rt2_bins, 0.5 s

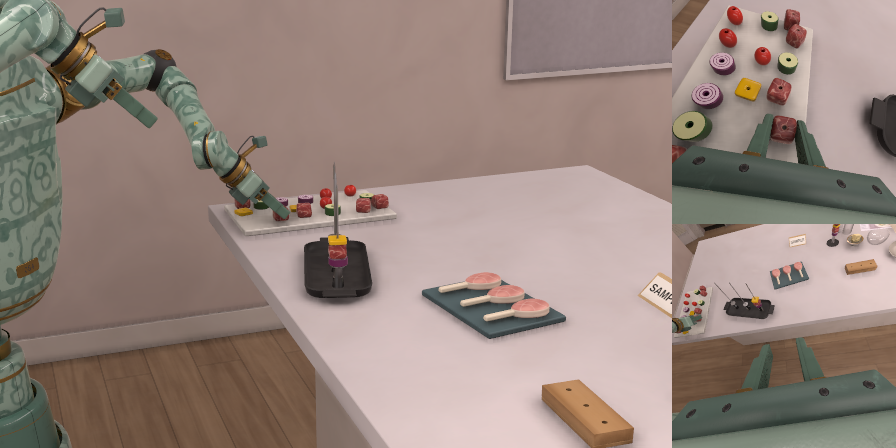R 525 -125 391, 48 52 -70, 74 -68 1, 34. L 409 517 40, 52 48 -70, 68 -73 0, 31. Base. Camera 1447 -1416 734, -40 86 -32, 91 42 -1

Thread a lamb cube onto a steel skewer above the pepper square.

0 128 128 128 128 128 128 176 149 100 189 128 128 122 185 128 128 128
